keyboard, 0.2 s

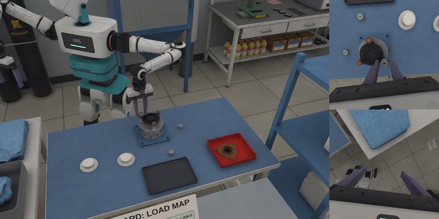R -878 842 1268, 0 100 0, -94 0 35, 128. L -128 925 1094, 0 100 0, -92 0 -38, 37. Base. Camera 1068, 0 63 77, 100 0 0

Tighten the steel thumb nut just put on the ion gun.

L> q24
